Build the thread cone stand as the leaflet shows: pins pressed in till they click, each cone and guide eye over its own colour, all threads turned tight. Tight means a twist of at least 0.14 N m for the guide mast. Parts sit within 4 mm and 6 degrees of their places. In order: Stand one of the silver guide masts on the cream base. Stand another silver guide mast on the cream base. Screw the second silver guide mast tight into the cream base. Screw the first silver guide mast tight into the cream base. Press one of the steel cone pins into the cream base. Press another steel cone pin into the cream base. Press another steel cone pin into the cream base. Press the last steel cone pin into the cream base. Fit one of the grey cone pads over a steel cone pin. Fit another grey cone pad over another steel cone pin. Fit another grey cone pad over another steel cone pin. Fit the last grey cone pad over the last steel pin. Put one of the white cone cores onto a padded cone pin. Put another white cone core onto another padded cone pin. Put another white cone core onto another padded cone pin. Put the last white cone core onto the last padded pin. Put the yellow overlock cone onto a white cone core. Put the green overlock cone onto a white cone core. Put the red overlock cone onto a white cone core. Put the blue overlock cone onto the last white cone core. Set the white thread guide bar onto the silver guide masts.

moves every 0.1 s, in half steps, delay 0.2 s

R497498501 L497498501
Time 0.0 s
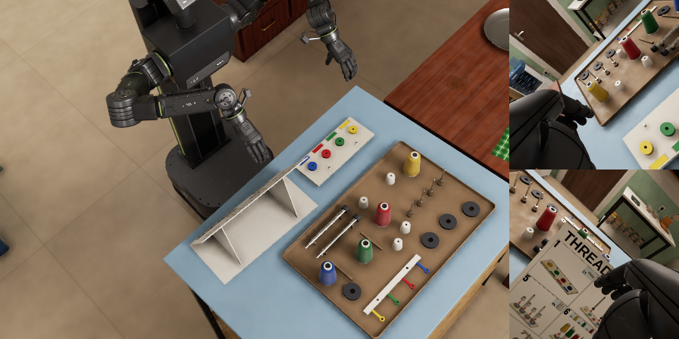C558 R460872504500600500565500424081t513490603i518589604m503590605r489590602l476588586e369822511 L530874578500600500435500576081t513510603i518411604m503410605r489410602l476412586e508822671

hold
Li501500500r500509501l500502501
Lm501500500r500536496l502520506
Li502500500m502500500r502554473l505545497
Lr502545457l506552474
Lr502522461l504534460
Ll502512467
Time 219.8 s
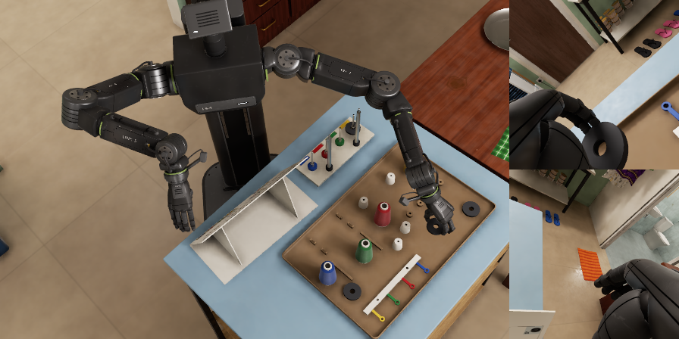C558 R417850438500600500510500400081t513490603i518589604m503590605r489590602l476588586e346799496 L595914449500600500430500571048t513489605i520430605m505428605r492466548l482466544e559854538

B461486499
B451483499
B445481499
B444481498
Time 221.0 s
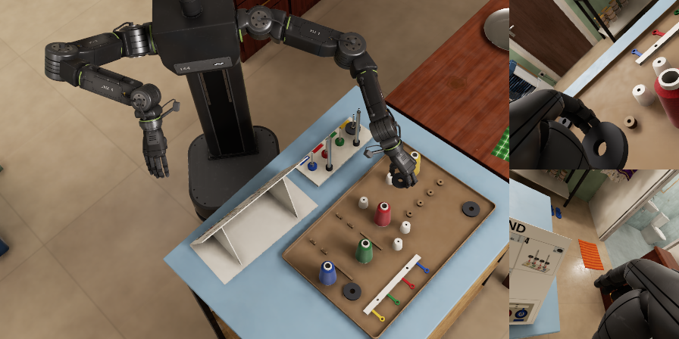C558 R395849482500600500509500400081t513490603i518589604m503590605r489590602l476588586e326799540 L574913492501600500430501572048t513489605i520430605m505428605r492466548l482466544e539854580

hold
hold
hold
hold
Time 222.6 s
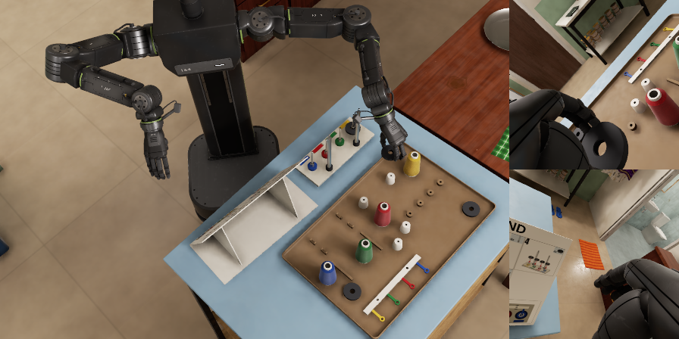C558 R396850481500600500509500400081t513490603i518589604m503590605r489590602l476588586e326799540 L561885506502600499446502584048t513489605i520430605m505428605r492465547l482465543e545838605

L418456598501528503500e481452593
L418458598503528503500e475458597
L419458598503526503500e468460593
L421456599503526503500e461462594
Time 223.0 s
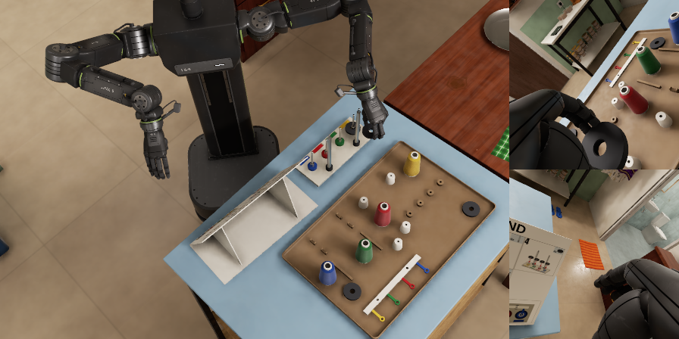C558 R396850481500600500509500400081t513490603i518589604m503590605r489590602l476588586e326799540 L547877523502600499461502592048t513489605i520430605m505428605r492465547l482465543e542828622

L425460600502526501500e454470596
L437482596502526501500
L451514587501526503500
L469560561501524503500
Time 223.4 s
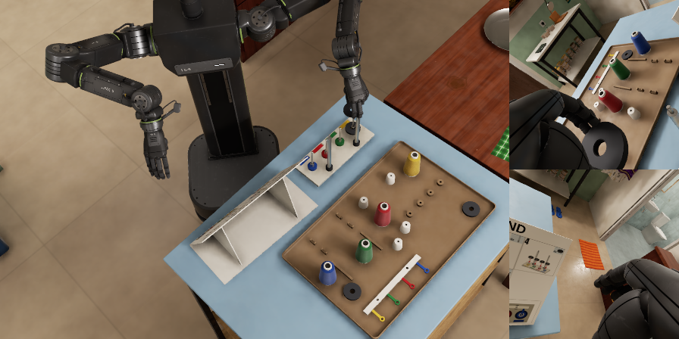C558 R396850481500600500509500400081t513490603i518589604m503590605r489590602l476588586e326799539 L534870539502600499475501597048t513489605i519430605m505428605r492465547l482465543e534822639

L483596536501522503500
L492620516501518503500
L497626508502516501500e520520473
L498622506500510500500e524528468
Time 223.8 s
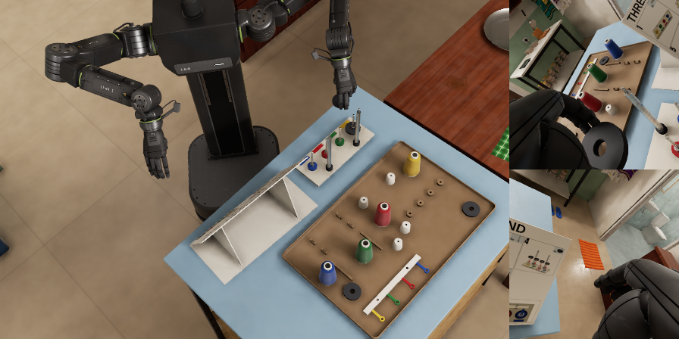C558 R396850481500600500509500400081t513490603i518589604m503590605r489590602l476588586e326799539 L529881549501600500489500599048t513489605i519430605m505428605r492465547l482465543e530822645

L498612506e525534467
L496592505e522534470
L497570503
L495540502
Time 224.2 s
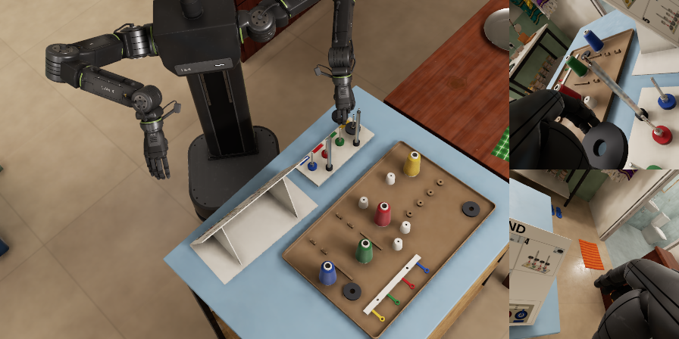C558 R396850481500600500509500400081t513490603i518589604m503590605r489590602l476588586e326799539 L529902550500600500495500600048t513489605i520430605m505428605r492465547l482465543e535827640

L497518501
hold
hold
hold
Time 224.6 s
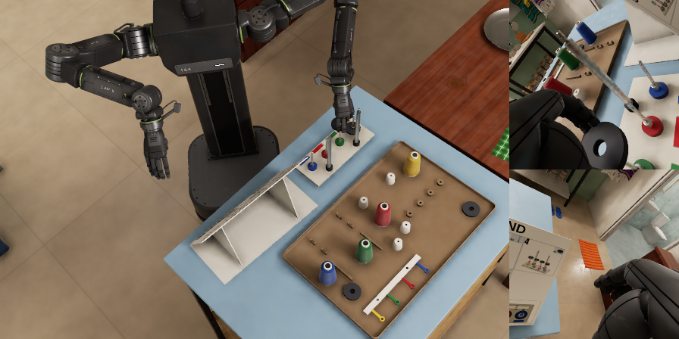C558 R396850481500600500509500400081t513490603i518589604m503590605r489590602l476588586e326799539 L529909550500600500495500600048t513489605i520430605m505428605r492465547l482465543e536829638

L502498505
L505502508
L505504508
L502512505
L499534502
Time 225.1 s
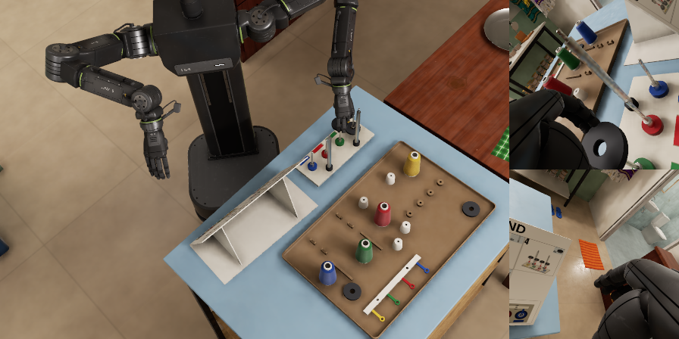C558 R396850481500600500509500400081t513490603i518589604m503590605r489590602l476588586e326799539 L530910550500600500495500600048t513489605i519430605m505428605r492465547l482465543e536829638

L497562501
L497584501
L497592501
L497578501t499488498i500505500r499499500
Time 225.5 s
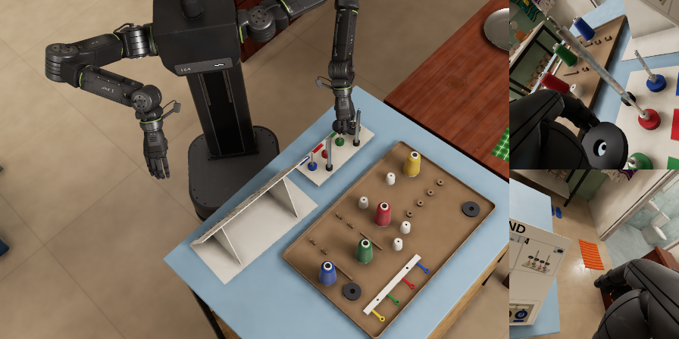C558 R396850481500600500509500400081t513490603i518589604m503590605r489590602l476588586e326799539 L530917551500600500494500600048t513489605i520430605m505428605r492465547l482465543e538834635

L497560503
L497542503
L499532504
L499520502
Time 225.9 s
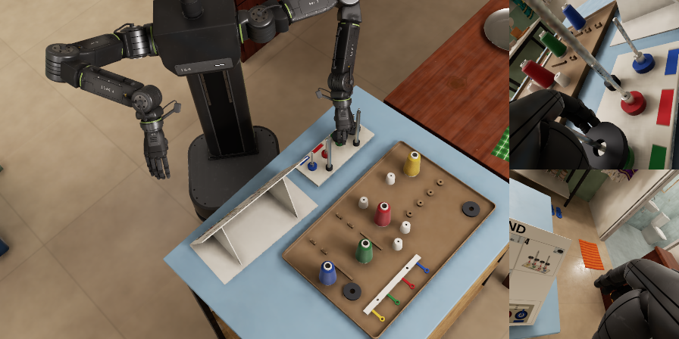C558 R396850481500600500509500400081t513490603i518589604m503590605r489590602l476588586e326799539 L530931551500600500494500600048t512489604i520430605m505428605r491464547l482465543e540840631

L499510502t502488499i500506500
hold
hold
hold
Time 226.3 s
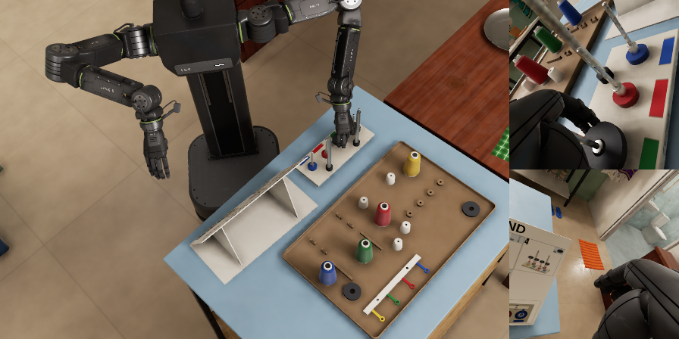C558 R396850481500600500509500400081t513490603i518589604m503590605r489590602l476588586e326799539 L530934551500600500495500600048t512489604i520430606m505428605r491464547l482465543e540842630

Lt500494500i499503500m500504500
Lt499500500i500501500m500501500
Lt500501500i500499500m500499500
Lt500501500i500498500m500498500
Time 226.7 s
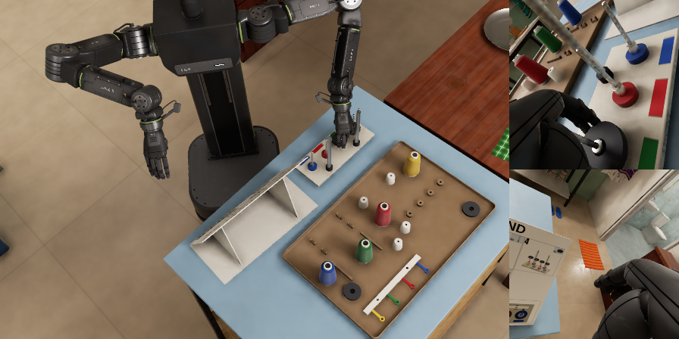C558 R396850481500600500509500400081t513490603i518589604m503590605r489590602l476588586e326799539 L530934551501600500494500600049t512490604i520429606m505428605r491464547l482465543e540842630

Lt500502500i500497500m500498500
Lt500503500i500497500m500497500
Lt500510500i500492500m500492500r500500502l500501503
Li500494500m500494500r500501503
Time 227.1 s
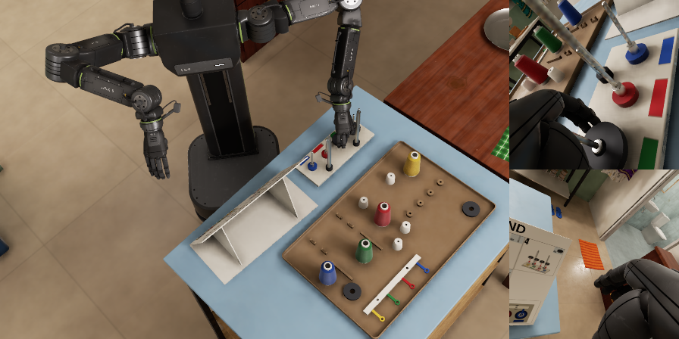C558 R396850481500600500509500400081t513490603i518589604m503590605r489590602l476588586e326799539 L530934551500600500494500600053t512492604i520427606m505425605r491464547l482465543e540842630

Lm500497500r501503504l500502505
Lr500501505
Lt501501500l500500502
Lr500500503l501500501
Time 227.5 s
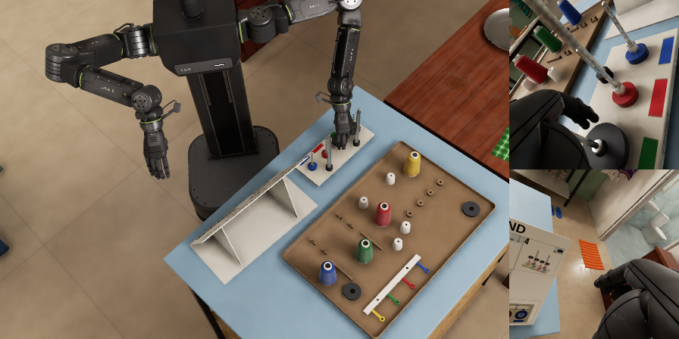C558 R396850481500600500509500400081t513490603i518589604m503590605r489590602l476588586e326799539 L530934551500600500494500600068t512501605i520421606m506419605r492466551l481467547e540842630

L497484501r500500502l501500501
L497458501l501500502
Re500498500 L497424501r500500501e490458526
L497394501r500500501l500500501e483444534
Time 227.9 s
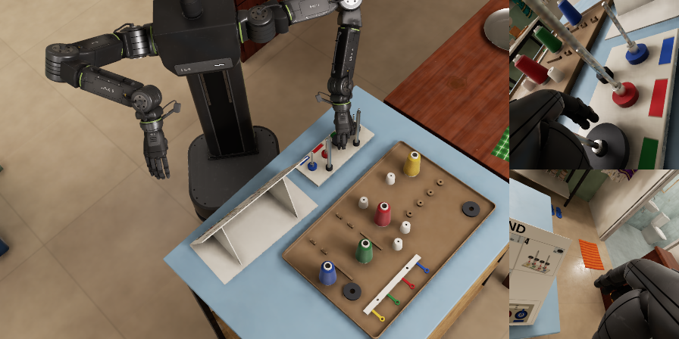C558 R396850481500600500509500400081t513490603i518589604m503590605r489590602l476588586e326799539 L530933551500600500494500600069t513501604i520421606m506420605r492466554l482467549e540841631

L499376502e479432535
L499368502e475424540
L497364501e471430534
L497364501e467438537
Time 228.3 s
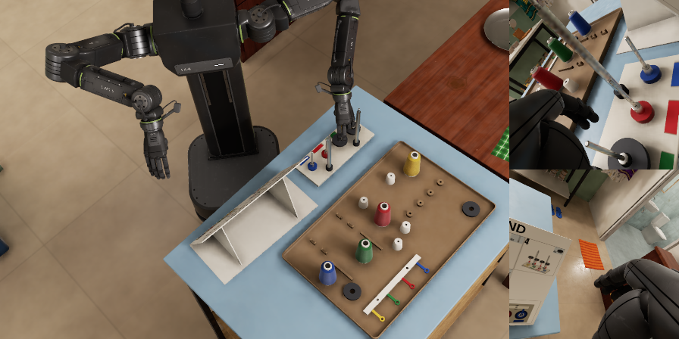C558 R396850481500600500509500400081t513490603i518589604m503590605r489590602l476588586e326799540 L530915551501600500494500600069t513501605i520421606m506420605r492466555l482467550e536830638

L497364501e467450539
L497364501e468462535
L501364503500496500500e471474532
L511368504500486500500
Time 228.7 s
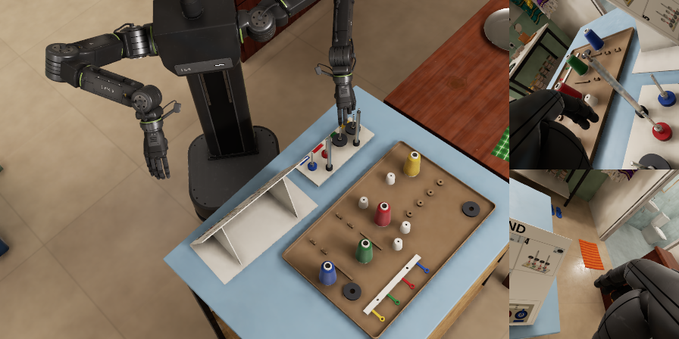C558 R396850481500600500509500400081t513490603i518589604m503590605r489590602l476588586e326799539 L530892551501600500494500600069t513501605i520421606m506420605r492466555l482467550e530820644

L529382508499474502500
L553402513499464502500
L571424515499458502500
L580440519500456500500
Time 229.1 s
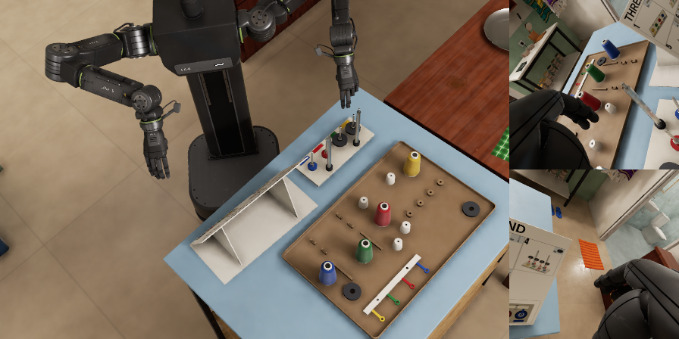C558 R396850481500600500509500400081t513490603i518589604m503590605r489590602l476588586e326799539 L533870551501600500485500599069t513501605i520421606m506420605r492466555l482467550e526817649

L582450519500456500500
L582454519500456500500
L580456519498454499500
L580456519499454497500
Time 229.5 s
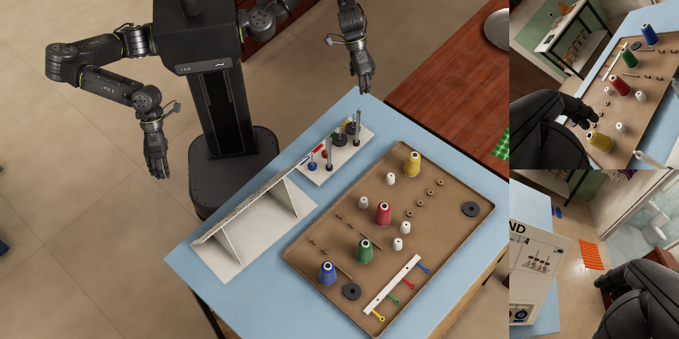C558 R396850481500600500509500400081t513490603i518589604m503590605r489590602l476588586e326799539 L547860554500600500460500592069t513501605i520421606m506420605r492466555l482467550e524813649

L582454519501454498500
L585454518501456498500
L583472518501456498500
L579508518501456498500
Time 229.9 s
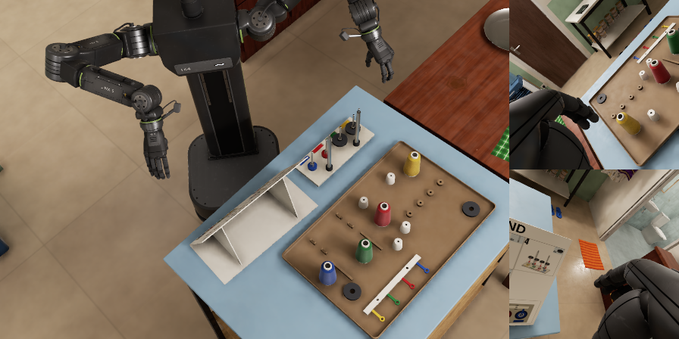C558 R396850481500600500509500400081t513490603i518589604m503590605r489590602l476588586e326799539 L562852557500600500436500577069t513501605i520421606m506420605r492466555l482467550e524809647

L562552516499464497500
L536592511499478497500
L513618505
L499632502
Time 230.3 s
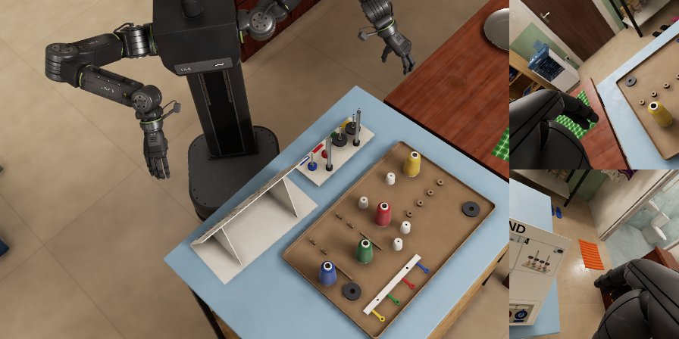C558 R396850481500600500509500400081t513490603i518589604m503590605r489590602l476588586e326799539 L575855560500600500420500560069t513501605i520421606m506420605r492466555l482467550e526808643

L495634502
L495634502500500500500
L497630503
L497626503
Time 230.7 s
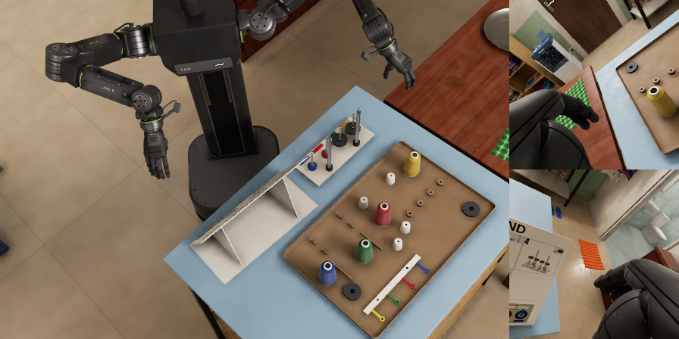C558 R396850481500600500509500400081t513490603i518589604m503590605r489590602l476588586e326799539 L576878560500600500418500558069t513501605i520421606m506420605r492466555l482467550e530812640

L497610503
L495588502
L496558501
L496530501
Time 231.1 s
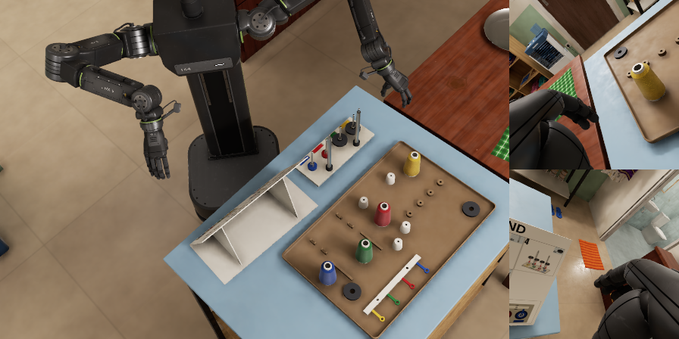C558 R396850481500600500509500400081t513490603i518589604m503590605r489590602l476588586e326799539 L576899560500600500418500558069t513501605i520421606m506420605r492466555l482467550e535819635

hold
hold
hold
B500501499
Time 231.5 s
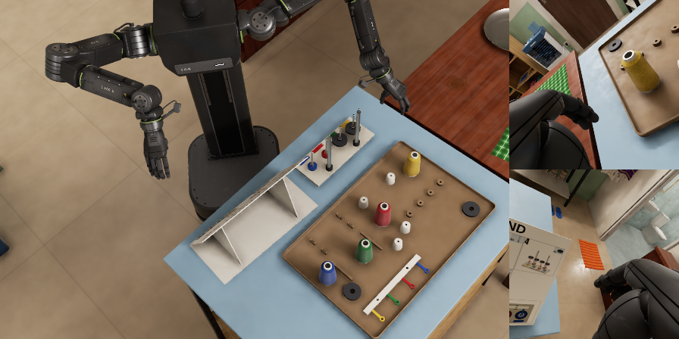C558 R396850481500600500509500400081t513490603i518589604m503590605r489590602l476588586e326799540 L576905560500600500418500558069t513501605i520421606m506420605r492466555l482467550e536821634

B502507492
B506518478
B511531463
B516541451
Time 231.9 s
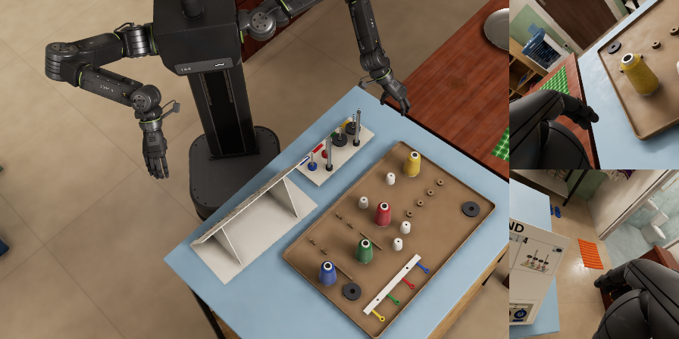C558 R394849481500600500506500400081t513490603i518589604m503590605r489590602l476588586e327799541 L576904555501600500420501560069t513501605i520421606m506420605r492466555l482467550e540821630

B519549442
B521553436
B521553435
B520550439
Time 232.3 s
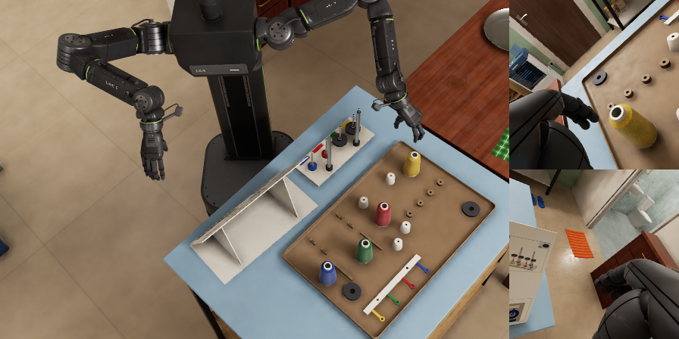C558 R394850479500600500489500401081t513490603i518589604m503590605r489590602l476588586e337799550 L586905521500600500431500573069t513501605i520421606m506420605r492466555l482467550e561821602

B517544447
B513535458
B508523472
B503510487
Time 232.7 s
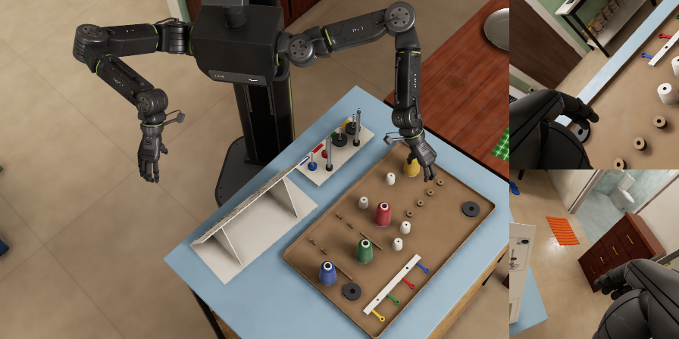C558 R392850477500600500473500404081t513490603i518589604m503590605r489590602l476588586e346799557 L588905488500600500444500583069t513501605i520421606m506420605r492466555l482467550e576821572

hold
hold
hold
hold
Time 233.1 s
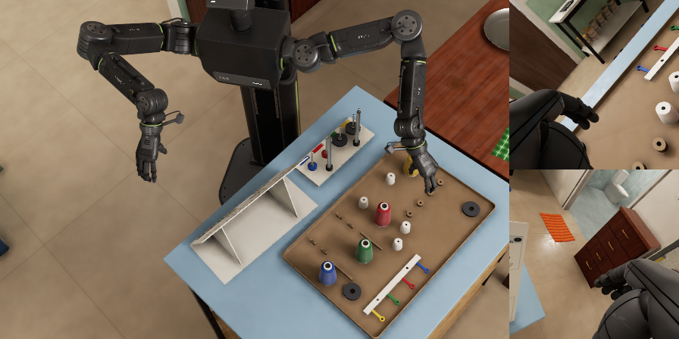C558 R390849478500600500471500404081t513490603i518589604m503590605r489590602l476588586e347799559 L586904485500600500446500584069t513501605i520421606m506420605r492466555l482467550e578820568

hold
hold
hold
hold
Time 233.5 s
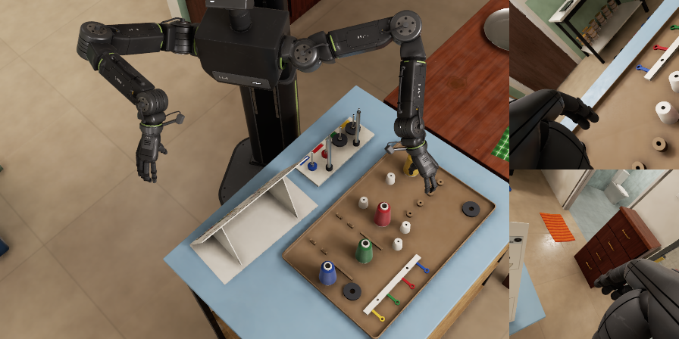C558 R391850477500600500471500404081t513490603i518589604m503590605r489590602l476588586e348799558 L587905484500600500446500584069t513501605i520421606m506420605r492466555l482467550e578821568

hold
hold
L515496499500494500500
L533494497500484500500
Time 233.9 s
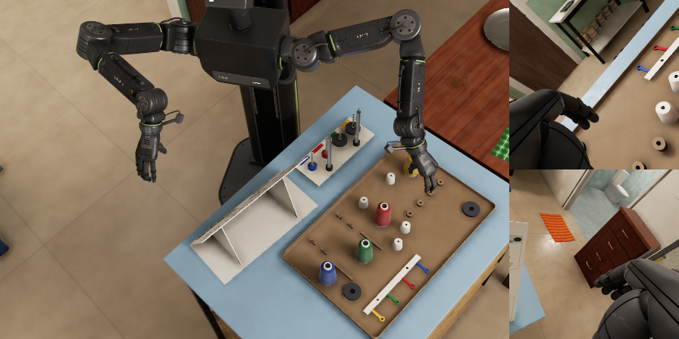C558 R391850478500600500471500404081t513490603i518589604m503590605r489590602l476588586e348799558 L587905484500600500446500584069t513501605i520421606m506420605r492466555l482467550e578821568

L554504492500472500500
L565520490500464500500
L572530488500460500500
L572534488499456497500
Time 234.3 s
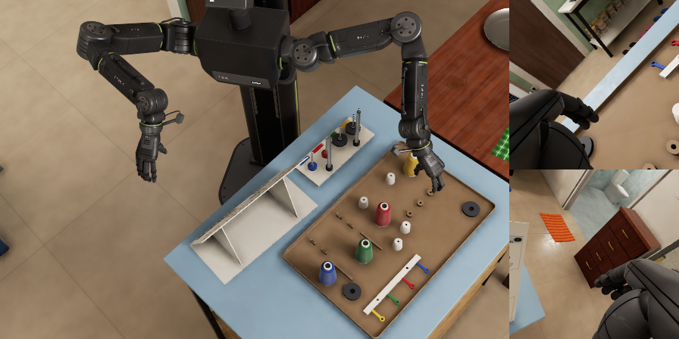C558 R391850478500600500471500404081t513490603i518589604m503590605r489590602l476588586e348799558 L595906483500600500435500576069t513501605i520421606m506420605r492466555l482467550e578822565

L571532487499456497500
L568532489499456497500
L565530490500456500500
L565532490501454498500
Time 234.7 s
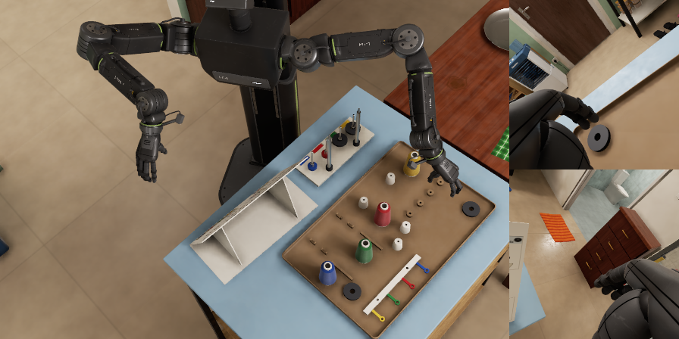C558 R391850478500600500471500404081t513490603i518589604m503590605r489590602l476588586e348799558 L608912481500600500418500557069t513501605i520421606m506420605r492466555l482467550e579828558

L568532489501454498500
L571534487499456497500
L570534489499458497500
L568532489499460497500
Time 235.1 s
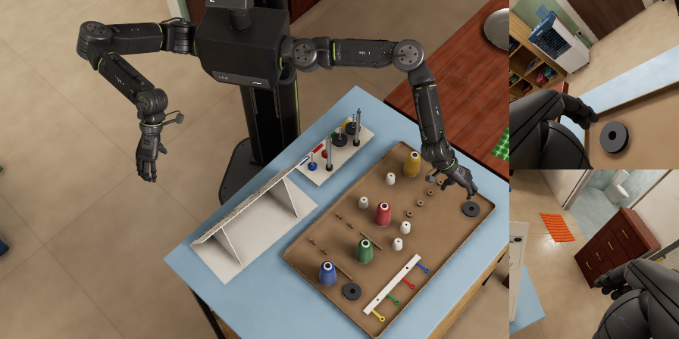C558 R391850478500600500471500404081t513490603i518589604m503590605r489590602l476588586e348799558 L619918478499600500405499532069t513501605i520421606m506420605r492466555l482467550e578834548

L561528490501466498500
L550522493501474498500
L529512496
L513504500499494497500
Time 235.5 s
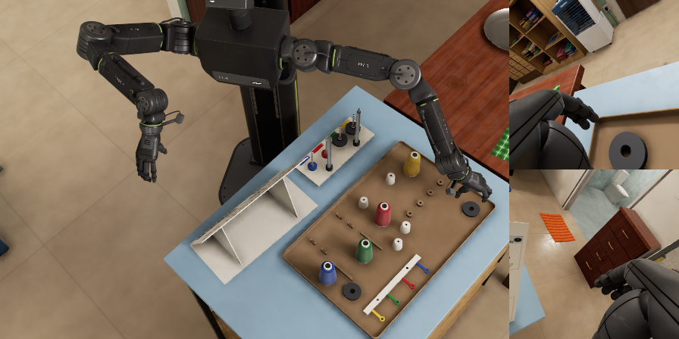C558 R391850478500600500471500404081t513490603i518589604m503590605r489590602l476588586e347799558 L630924476499600500401499512069t513501605i520421606m506420605r492466555l482467550e575843538

hold
hold
hold
L500518500
